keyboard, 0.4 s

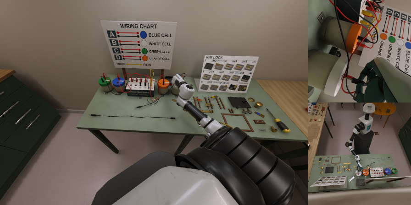R 201 507 651, 49 34 80, -83 -8 54, 0, tips 17 36 105, 19 55 107, 6 45 63, -10 43 56, -22 42 51. Base. Head -32 50. Camera 657, 0 77 64, 100 0 0

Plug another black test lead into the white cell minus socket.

> d1 f3 w4
